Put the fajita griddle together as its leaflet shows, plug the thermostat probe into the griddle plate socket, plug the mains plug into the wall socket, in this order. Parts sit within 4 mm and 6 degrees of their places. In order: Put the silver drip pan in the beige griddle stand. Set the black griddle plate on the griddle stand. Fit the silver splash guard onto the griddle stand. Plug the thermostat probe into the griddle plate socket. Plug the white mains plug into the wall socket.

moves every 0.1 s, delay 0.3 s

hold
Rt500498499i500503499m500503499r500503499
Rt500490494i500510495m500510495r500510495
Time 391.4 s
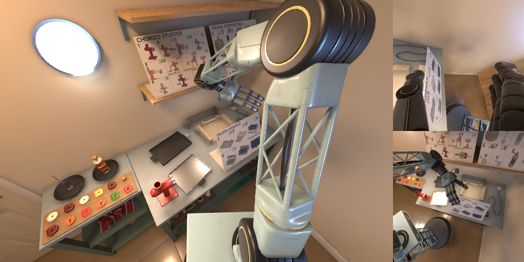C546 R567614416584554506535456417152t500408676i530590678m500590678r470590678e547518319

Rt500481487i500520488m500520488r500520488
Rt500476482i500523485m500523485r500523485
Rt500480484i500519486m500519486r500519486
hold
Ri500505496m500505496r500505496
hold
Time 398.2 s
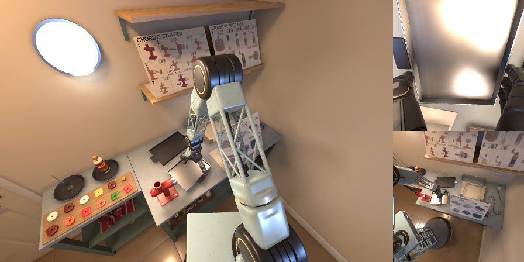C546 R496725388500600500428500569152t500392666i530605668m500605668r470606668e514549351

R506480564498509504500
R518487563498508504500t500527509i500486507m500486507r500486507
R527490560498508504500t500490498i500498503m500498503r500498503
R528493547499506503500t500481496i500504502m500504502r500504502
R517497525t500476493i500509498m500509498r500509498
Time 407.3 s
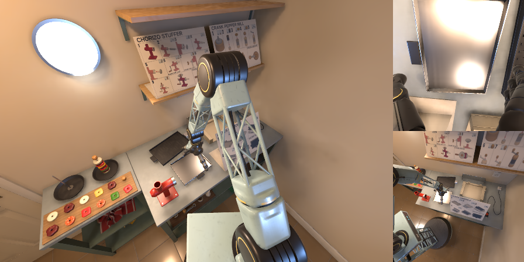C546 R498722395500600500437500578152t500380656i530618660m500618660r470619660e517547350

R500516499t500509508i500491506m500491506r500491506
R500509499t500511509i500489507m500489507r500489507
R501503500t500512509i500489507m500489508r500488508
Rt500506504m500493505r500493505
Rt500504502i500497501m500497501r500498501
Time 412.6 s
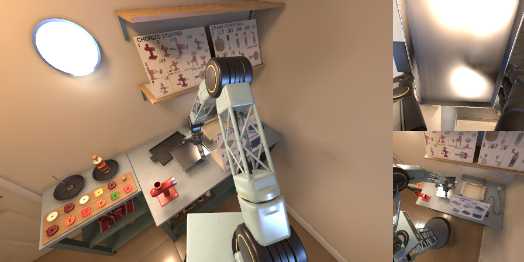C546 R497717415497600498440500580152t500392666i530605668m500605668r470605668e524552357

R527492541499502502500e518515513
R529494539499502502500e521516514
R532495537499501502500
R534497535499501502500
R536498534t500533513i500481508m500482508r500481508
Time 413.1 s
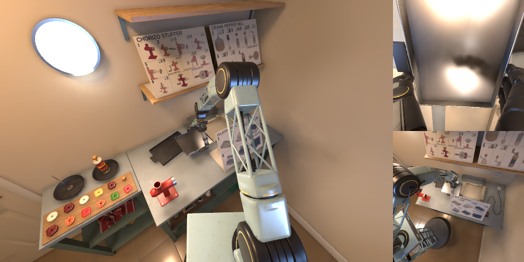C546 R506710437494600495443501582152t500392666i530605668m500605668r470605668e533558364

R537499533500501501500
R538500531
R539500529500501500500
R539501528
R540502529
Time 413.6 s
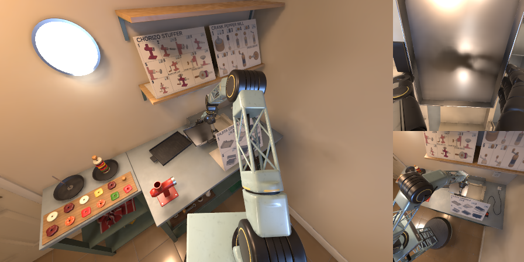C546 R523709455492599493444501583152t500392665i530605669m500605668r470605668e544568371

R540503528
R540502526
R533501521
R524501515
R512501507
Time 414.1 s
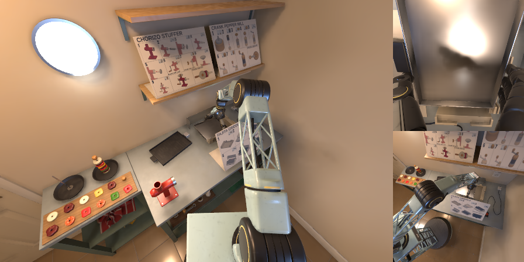C546 R543710469492599493445501583152t500391665i530605669m500605668r470605668e554580377

hold
R500499500
hold
hold
R506505501499501501500
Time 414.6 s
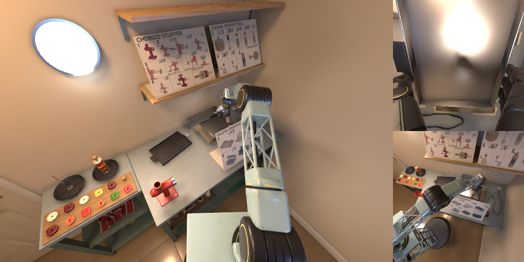C546 R553711476492599493445501583152t500391665i530605669m500605668r470605668e559587379

R512512503
R516517505499501502500
R515515506
R513511505
R510508504500500499500
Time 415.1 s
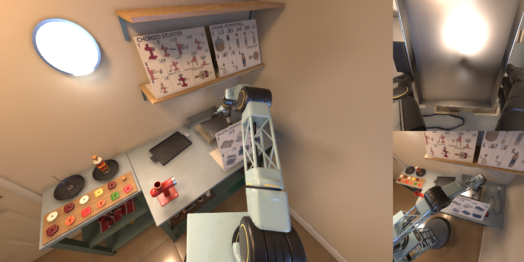C546 R555714477491599493445501584152t500391665i530605669m500605668r470605668e561590380

R505510502502500497500
R501511501504500495500
R499513499504500494500
R499514500503500495500
R498515500502500496500
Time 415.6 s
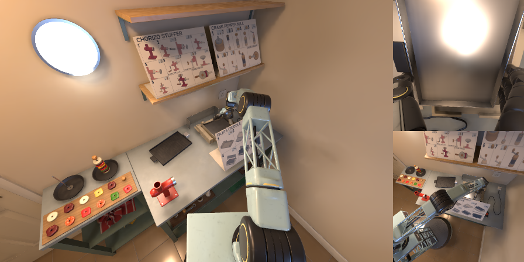C546 R561720479492599493446501584152t500391665i530605669m500605668r470605668e563597382

R497514501t500524511i500487506m500487506r500486506
R497508501501500499500t500508504i500496502m500496502r500495502
R499501501t500499500i500501500m500501500r500501500
Ri500501499m500501499
Rt500500499i500501499m500501499r500501499
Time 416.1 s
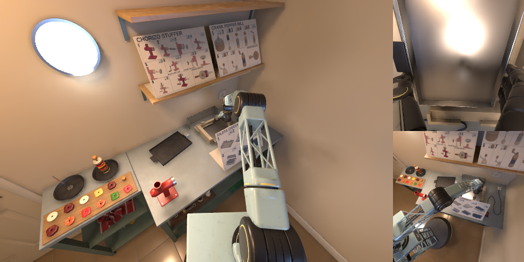C546 R560728479500600498445501584152t500391665i530605669m500605668r470605668e558598383

Rt500499499m500501499r500501499
Rt500497497i500503497m500503497r500503497
R500497499504500502500t500492493i500508495m500508495r500508495
R501495500509500505500t500491492i500511494m500511494r500511494
R501492501513500507500i500509495m500509495
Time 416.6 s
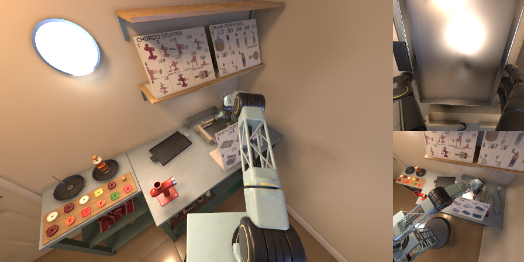C546 R560728480500600499446501584152t500389663i530606667m500607667r470607667e558598383

R500492502514500508500t500496497i500505497r500505497
R495493508512500508500
R492494514509500506500m500501499
R491496516505499504500
R489498515503499502500t500501500
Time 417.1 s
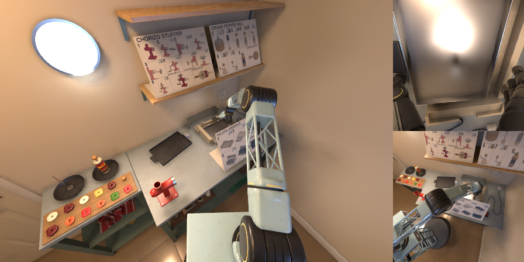C546 R559726481491598516446481582152t500380656i530618661m500618661r470618660e565588379

R492499513
R493499511
R495500507
hold
Rt500503503
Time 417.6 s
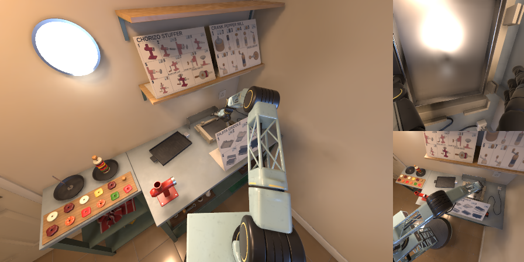C546 R555724489486596522446473580152t500380655i530618660m500617661r470618660e567589379

R500499501
Rt500504504
R501495500t500505504
R502486498
R497474495t500505504
R487464491501499501500
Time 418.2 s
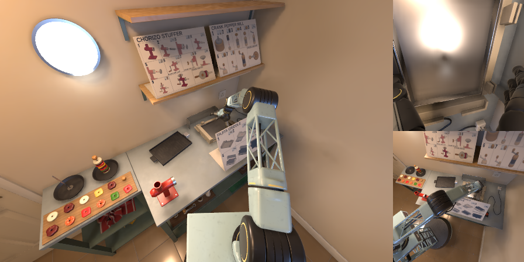C546 R554724489486596523447473580152t500378654i530618660m500617661r470618660e567590380

R473467481t500500499
R459477468501498501500t500498499
R451487457501497501500t500497498
R450488452501496501500
R453486450500496501500
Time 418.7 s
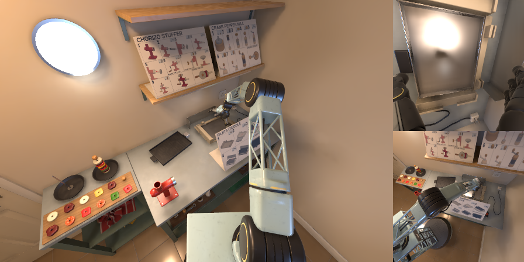C546 R547711484485596524446471580152t500383657i530618660m500617661r470618660e565578375

R455483449500497501500
R456481448500497502500
R458479448501497502500
R461477448501496501500
R462474448500496501500
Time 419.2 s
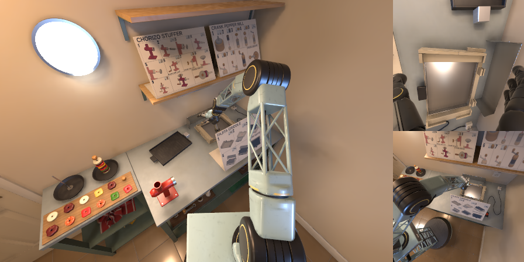C546 R523704459481595526443468576152t500380656i530618660m500617661r470618660e556558364

R462472448500497501500
R464470448500497501500
R465468449500497501500
R465466450500497501500
R467465450500497501500
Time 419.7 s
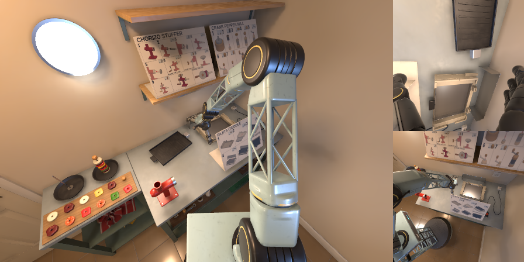C546 R503691433478594527439465571152t500380656i530618660m500617661r470618660e548539348

R467464450500497501500
R467462452500498501500
R468460453500498501500
R468459454500497501500
R469458454500497501500
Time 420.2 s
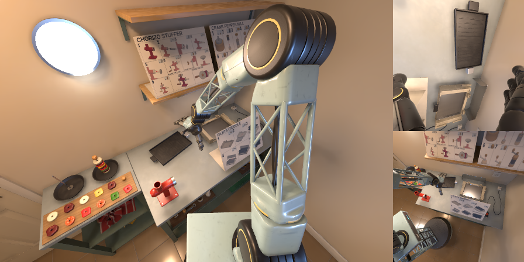C546 R486673407475593528437462568152t500380656i530618660m500617661r470618660e541522326

R468457456500498501500
R468456456500498501500
R468454458500497501500
R469453458
R469453459500498501500
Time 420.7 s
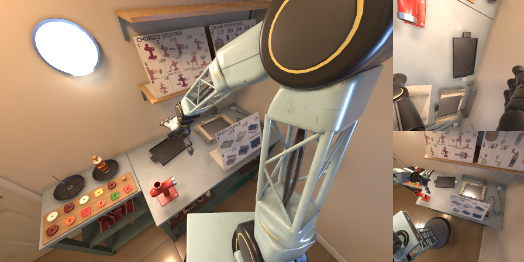C546 R470652384472592529435460565152t500380656i530618660m500617661r470618660e538510299

R468452460500498501500
R468451461500497501500
R469450463
R469451464500498500500
R471453466501498500500
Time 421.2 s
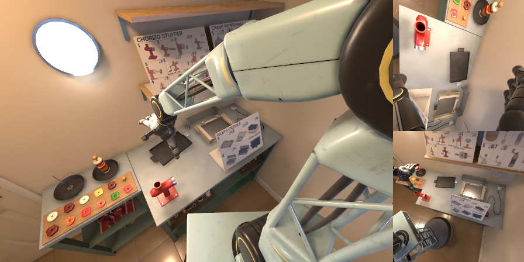C546 R455629363470591529434459562152t500380656i530618660m500617661r470618660e541505273

R475460471500498501500
R482471479
R490483489
R496494496
hold
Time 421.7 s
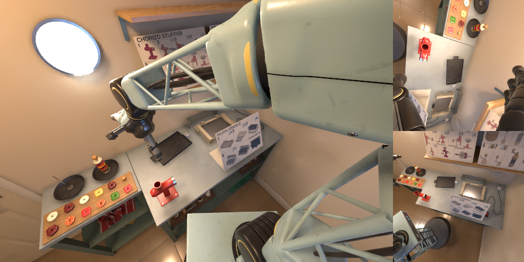C546 R441606346468590529432457560152t500380656i530618660m500617661r470618660e546504258

hold
R500500501
hold
hold
B500500498
B500500493
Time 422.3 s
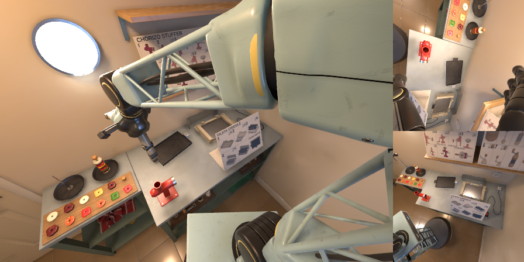C546 R439604344468590528432457560152t500380656i530618660m500617661r470618660e547504256

B500500485
B500500477
B500500469
B500500462
R501500501 B500500454
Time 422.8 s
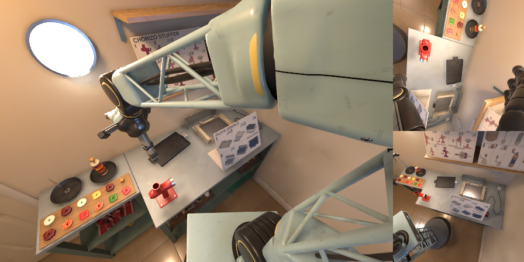C546 R439604344468590528432457560152t500380656i530618660m500617661r470618660e547504256

B500500447
B500500441
B500500436
B500500431
B500500426
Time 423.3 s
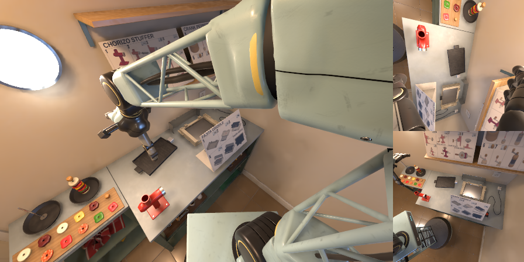C546 R439604344468590528432457560152t500380656i530618660m500617661r470618660e547504256

R501499501 B500500422
B500500419
B500500417
B500500415
B500500414
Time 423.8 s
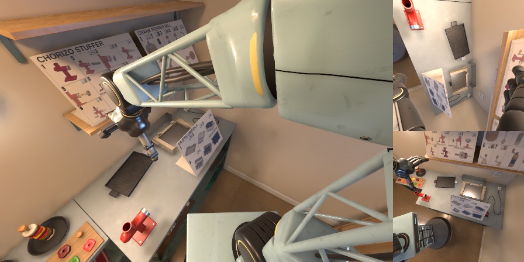C546 R439604344468591528432457560152t500380656i530618660m500617661r470618660e547504256

B500500415
B500500416
B500500418
B500500420
B500500424
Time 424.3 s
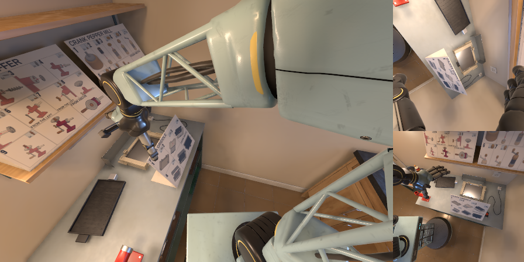C546 R439604344468591528432458560152t500380656i530618660m500617661r470618660e547504256

B500500428
B500500432
R500500499 B500500437
B500500444
B500500451
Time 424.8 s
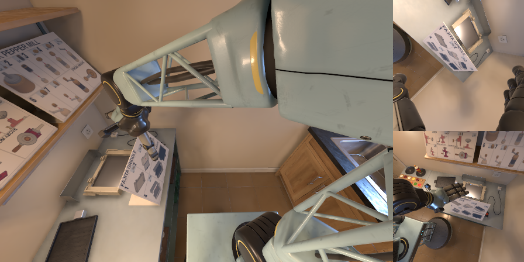C546 R439604344468591528432457560152t500380656i530618660m500617661r470618660e547504256

B500500457
B500500464
B500500472
R499500499 B500500480
B500500488
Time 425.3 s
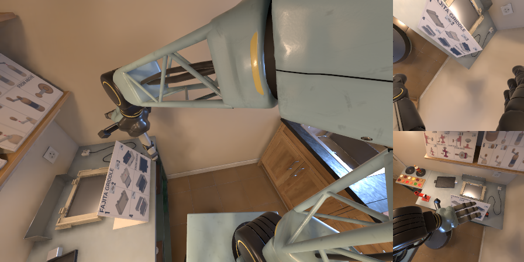C546 R439604344468591528432457560152t500380656i530618660m500617661r470618660e547504256

R499500499 B502500496
B509500500
B521500501
B534500501
R500501503500500500500 B545500501
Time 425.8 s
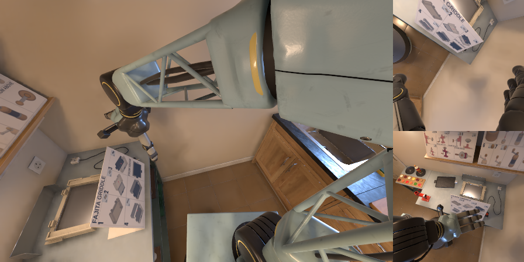C546 R439604344468590528432457560152t500380656i530618660m500617661r470618660e547504256

B554500501
B562500501
B567500501
B570500501
B569500501
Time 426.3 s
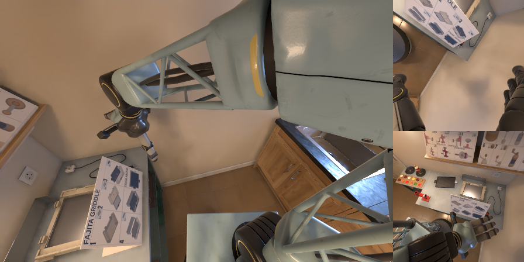C546 R439604344468590529432457560152t500380656i530618660m500617661r470618660e547504254

B566500501
B561500501
B553500500
B543500500
B531500500
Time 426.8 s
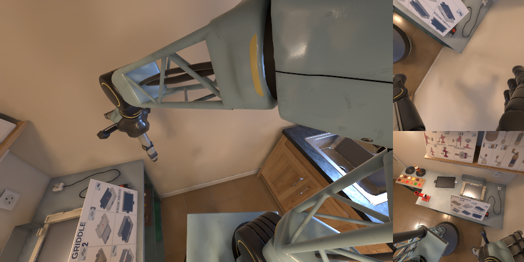C546 R439604344468590528432457560152t500380656i530618660m500617661r470618660e547504253

R501499498 B518500501
B507500502
B503500507
B505500515
B510500525
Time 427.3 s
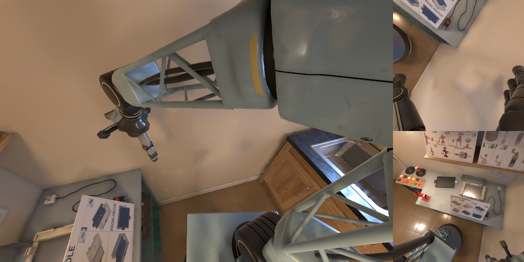C546 R439604344468590528432457560152t500380656i530618660m500617661r470618660e547504255

R499500501 B513501534
R499500499 B517501543
B519501550
B523501557
B525502564
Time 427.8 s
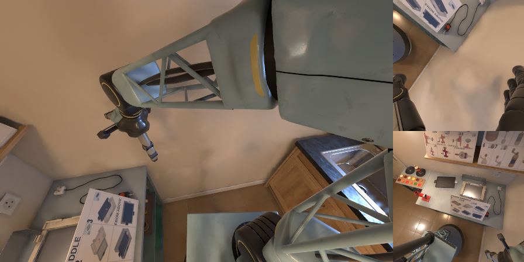C546 R439604344468590528432457560152t500380656i530618660m500617661r470618660e547504255

B528502570
R499500499500499500500 B529502573
B531502576
B532503581
B533503583
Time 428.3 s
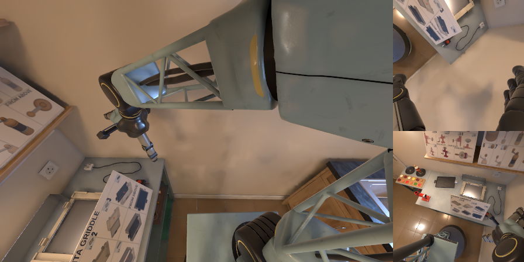C546 R439604344468590528432457560152t500380656i530618660m500617661r470618660e547504255

B533503583
B533503581
B533503580
B532502577
B530502574
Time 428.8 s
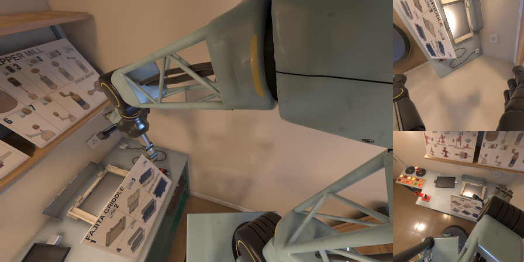C546 R439604343468590528432457559152t500380656i530618660m500617661r470618660e547504255

B528502572
B526502567
B524502559
R501500501 B521502552
B517501544
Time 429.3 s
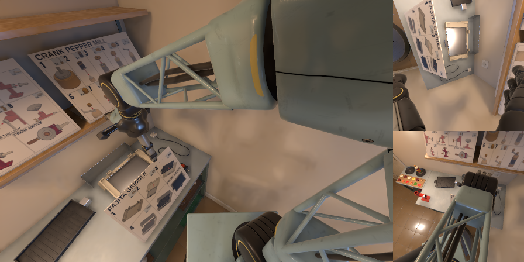C546 R439604343468590528432457559152t500380656i530618660m500617661r470618660e547504255

B514501536
B511501528
B508501520
R501500501 B504501510
R501499500500501500500
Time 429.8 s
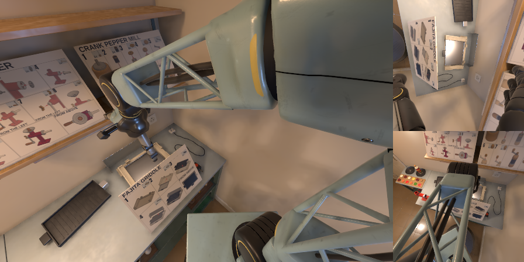C546 R439604344468590528432457559152t500380656i530618660m500617661r470618660e547504256

hold
hold
hold
hold
B500500500
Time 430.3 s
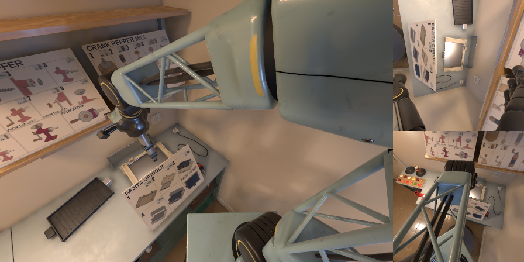C546 R439604344468590528432457560152t500380656i530618660m500617661r470618660e547504256

R500501500
R500505500e500505500
R500511500e500511500
R500516500e500517499
R500520500e500520500
R501524500e500522501
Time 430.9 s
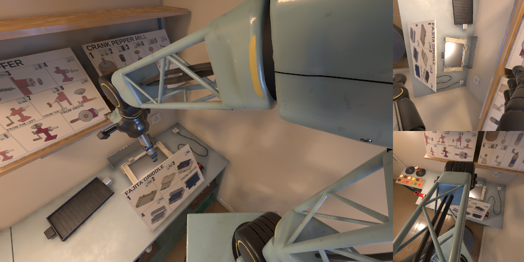C546 R439604344468590528432457560152t500380656i530618660m500617661r470618660e547503256

R501527500e500522502
R500525500e499522501
R500523500e499522500
R500521500e500522499
R501521500e501522500
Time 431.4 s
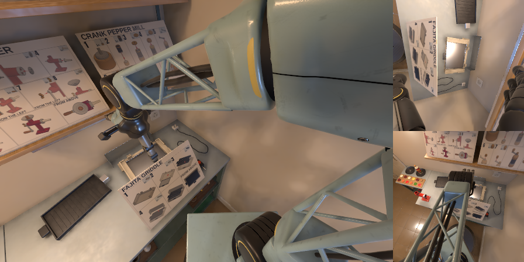C546 R439605344468590528432457560152t500380656i530618660m500617661r470618660e547503257

R500522500e500522500
R500521500e500522500
R500522500e500522500
R500521500e501522500
R501523500e500522500
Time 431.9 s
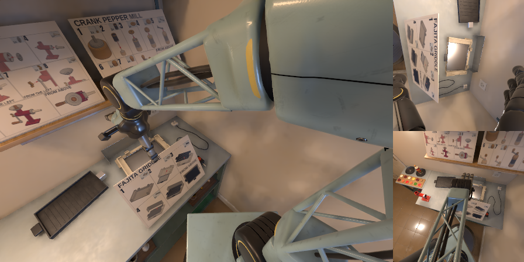C546 R439605344468590528432457560152t500380656i530618660m500617661r470618660e547503257

R500521500e500522499
R500522500e500522499
R500522500e500522500
R501521500e501522500
R501521500e501522499
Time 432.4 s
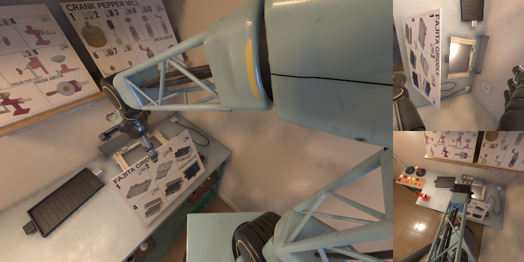C546 R439605344468590528432457560152t500380656i530618660m500617661r470618660e547503257

R500522500e500522500
R500522500e500522500
R500522500e500522500
R500521499e500522500
R500522500e500522500
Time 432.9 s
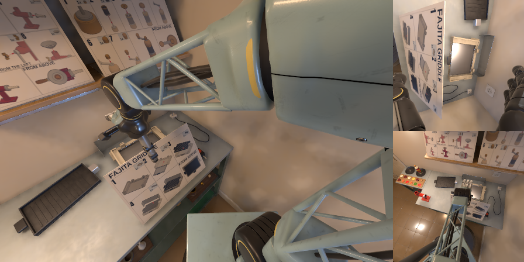C546 R439605344468590528432457560152t500380656i530618660m500617661r470618660e547503257

R500521500e500522499
R501517500e501522498
R500512500e501519498
R500507500e501512499
hold
